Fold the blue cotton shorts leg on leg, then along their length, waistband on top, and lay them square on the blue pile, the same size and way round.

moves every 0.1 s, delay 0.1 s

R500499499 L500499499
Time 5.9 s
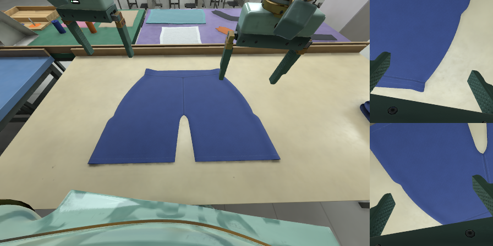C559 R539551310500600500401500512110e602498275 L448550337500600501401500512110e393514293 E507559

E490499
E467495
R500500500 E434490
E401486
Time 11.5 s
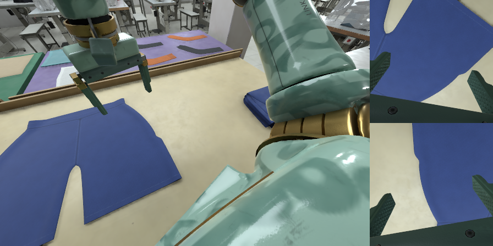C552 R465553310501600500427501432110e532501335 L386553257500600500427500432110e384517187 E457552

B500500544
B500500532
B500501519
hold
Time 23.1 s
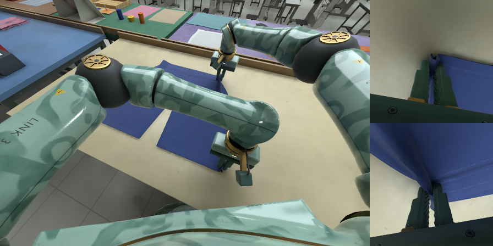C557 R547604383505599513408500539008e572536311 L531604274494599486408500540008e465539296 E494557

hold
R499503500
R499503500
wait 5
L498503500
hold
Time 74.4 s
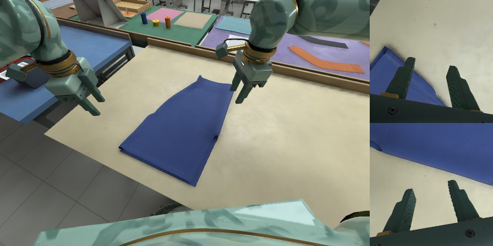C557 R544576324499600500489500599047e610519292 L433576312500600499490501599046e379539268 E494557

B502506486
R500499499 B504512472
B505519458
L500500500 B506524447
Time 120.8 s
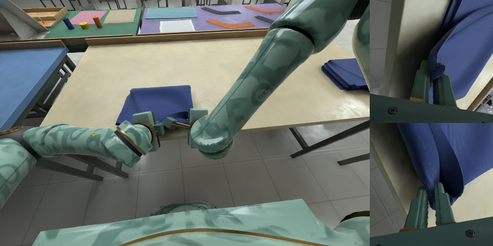C557 R506598313483575564501435576011e558506305 L475598310503574567484435574007e402572278 E494557

hold
hold
R500499499501500500510 L501500498500499500509
R500499498501500499511 L501500497500499500515
R500499496 L501500496
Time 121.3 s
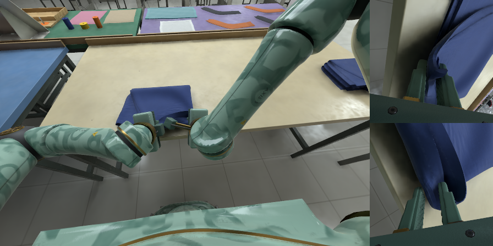C557 R506598313483574565501434575022e557506305 L475598310502575567483435574022e403572278 E494557

R500499495499500500506 L500499496499500500506
R501499495497499500500 L500499495497501500500
R501498495496499500504 L501498495496501500504
R500493493494499500500 L501493493494501499500
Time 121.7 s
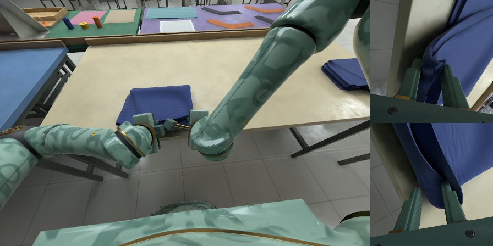C557 R506598311483576563500436577032e557505305 L475598308503576564484437576032e403572279 E494557

R501487490492499499500 L501488490492501499500
R502483489490499498500 L501483489490501499500
R503480490488498498500 L500480489488501499500
R509477494487498498500 L493477491487502499500e492473507
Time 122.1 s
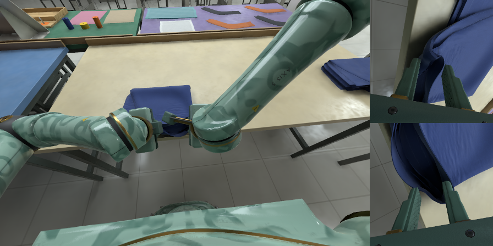C557 R507592307484584552497447585032e565501303 L475592304505584554484447584032e403565282 E494557

R515474498488498499500 L486474494487502499497e484474500
R517472504489499499500 L482472500488501499500e481474495
R518471509489499498492 L481471505489501499495e482476493
R517474513491499499500 L481474509491501499500
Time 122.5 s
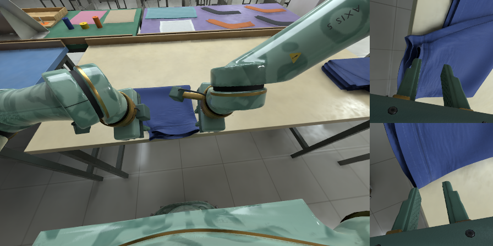C557 R513581307485592535494464593032e582495297 L469581302508593537485464592024e397554283 E494557

R516479516493499499490 L481478513493501499496
R516485516495499499500 L481485512495501500500
R515491513496499499500 L482491509496500500500
R510496507 L489496505
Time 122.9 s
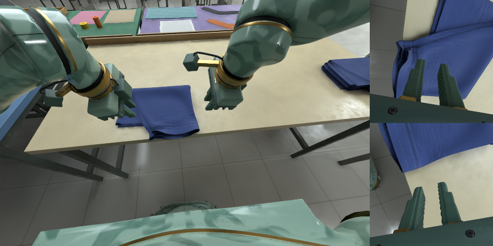C557 R520572313484596525493474596020e595494290 L461573307509596527486474596020e390547279 E494557

hold
L500499500500500500500
hold
hold
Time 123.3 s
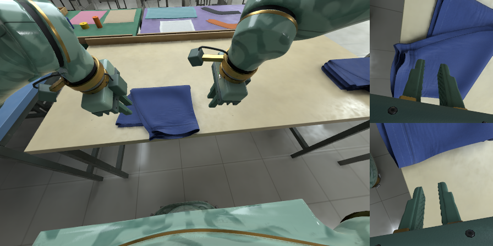C557 R522572315485596524492475596020e597495289 L459572308510596526486476596020e389546278 E494557

L500500499 B502501500
B505502500
B508503500
B511505500
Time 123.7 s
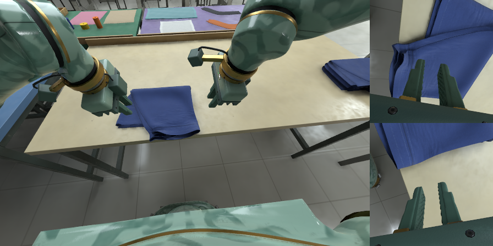C557 R522572315485596524492475596020e597495289 L459572308510596526486475596020e389546277 E494557

B513506500
B516507501
B518508501
B520509500
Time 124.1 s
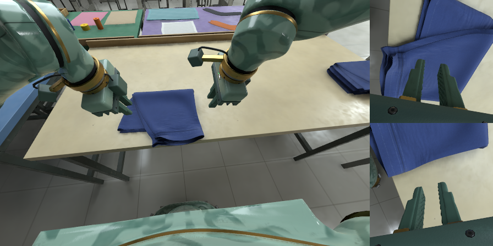C557 R522572315485596524492475596020e597495288 L459572308510596526486475596020e389546277 E494557

B521509500
B522509501
B523510501
B523510501
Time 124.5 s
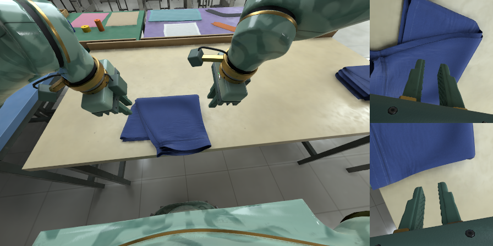C557 R522572315485596524492475596020e598495288 L459572308510596526486475596020e389546276 E494557

B522509500
B521509500
B520509500
B517508501
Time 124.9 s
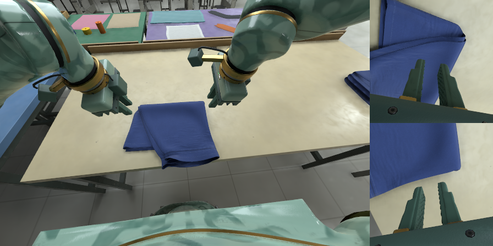C557 R522572315485596524492475596020e597495288 L459572308510596526486475596020e389546277 E494557

B515506501
B513505500
B510504500
B507503500
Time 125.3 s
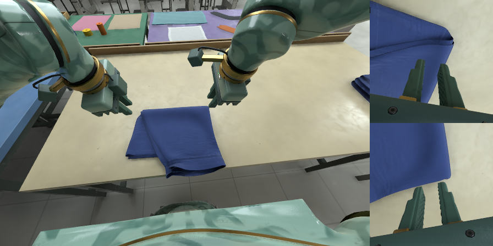C557 R522572315485596524492475596020e597495289 L459572308510596526486475596020e389546277 E494557

hold
hold
hold
R497507506495500499507 L503507507495501499507
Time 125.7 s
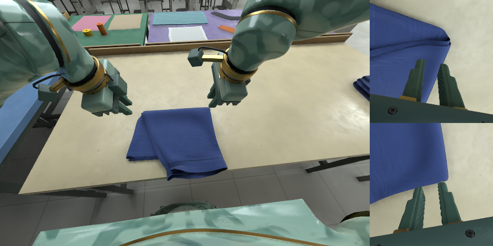C557 R522572315485596524492475596020e597495289 L459572308510596526486475596020e389546278 E494557

R494516513490499497518 L507516516490502499518
R492523519486499496500 L510523522486502498500
R491526521484499496511 L511525524484502498511
R490526521483499495500 L512525525484503498500
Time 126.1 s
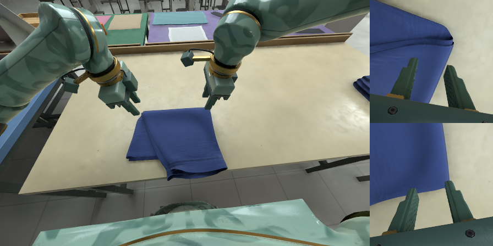C557 R519580321490599507490492599049e591499295 L462580315512599509488493599049e393551281 E494557

R491525521484499495507 L512525525484503497507
R492522519486499496500 L510522522486502498500
R493517515489499497500 L508517518489502499500e525509510
R496509507494500499500 L505509509495501499500
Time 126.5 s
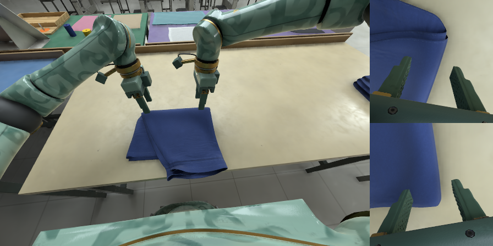C557 R516590330497598483489517598056e577509305 L467590326515598485492517598056e405555287 E494557

L502502502499500499500
hold
hold
R501503500501500500500 L500504499
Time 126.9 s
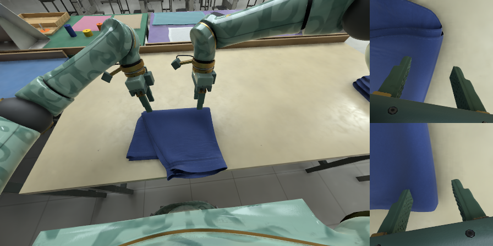C557 R515592331497598479489520597056e574513307 L467592328516597482493520598056e409557289 E494557

R500506500501500500497 L500507499501500500497
R500509499502500500500 L500510499502500500500
R500511498 L499511500
R500512497501500500500 L500512499501499500500
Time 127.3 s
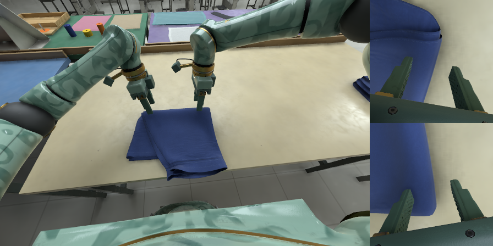C557 R515595331497598481489518598053e574514307 L467596327516597483493518598053e409560288 E494557

R500512498502500500500 L500511499502499500500
R500510498 L500510499
R500507498501500500500 L500508499501500501500
R501504499 L500505499
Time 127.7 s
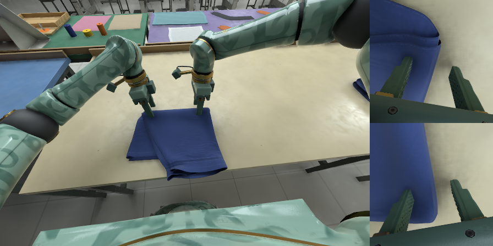C557 R515600330497599483489516598053e574516308 L467601327516598485492516598053e409564286 E494557

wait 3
L500499500
hold
hold
R500500499 L500500499
R500502499 L500502499
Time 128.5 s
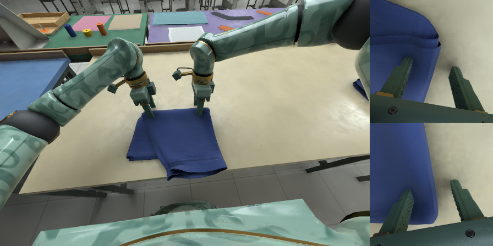C557 R515601330497599483489516598053e574517308 L467601327515598485492516598053e409565286 E494557

R500503499 L501503499
R499503499 L501503499
R500502499 L500502499
R500502499 L500502499
